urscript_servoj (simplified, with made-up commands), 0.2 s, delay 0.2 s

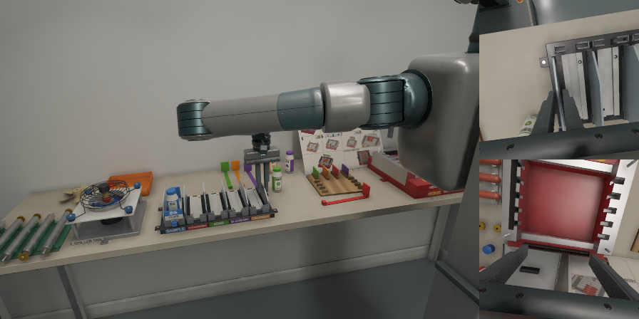R joints 96 49 -103 102 -88 81 -128, 604 -300 168, 0 0 -100, 0 100 0, 128. L joints 78 74 -98 121 -103 75 -131, 451 416 65, 0 0 -100, 0 100 0, 16. Torso joints 790. Base. Camera -519 654 601, 91 -14 -38, -18 -98 -6
right: servoj([1.6748, 0.8598, -1.7974, 1.7844, -1.5349, 1.4133, -2.2277])
right: rq_move(0)
left: servoj([1.3623, 1.2909, -1.7169, 2.1190, -1.8034, 1.3049, -2.2823])
left: rq_move(224)
set_torso([0.790])
set_base([0.000, 0.000, 0.0000])

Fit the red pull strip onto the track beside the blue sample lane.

right: servoj([1.6769, 0.8628, -1.7971, 1.7916, -1.5359, 1.4140, -2.2233])
left: servoj([1.3702, 1.3001, -1.7081, 2.1357, -1.8003, 1.3144, -2.2770])
set_base([0.000, 0.000, -0.0001])
